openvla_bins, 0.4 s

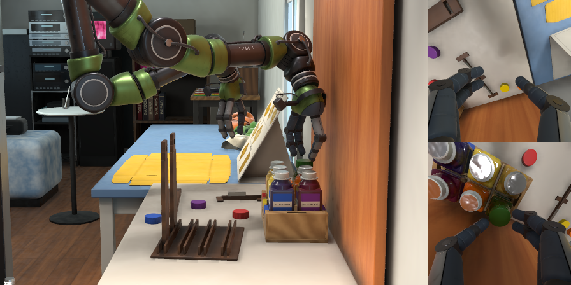R 209 21 1559, -2 98 21, -48 -19 86, 37, tips 0 -26 145, 12 28 147, -12 27 146. L 56 -33 1894, 7 99 12, 49 -14 86, 51, tips 0 35 145, 12 -34 147, -12 -33 147. Base. Camera 425, 0 -99 -15

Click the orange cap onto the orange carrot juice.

96 97 66 116 102 125 81 128 126 128 128 128 128 128 129 128 206 164 151 116 111 135 105 128 128 128 128 128 128 128 128 128 128 128 128
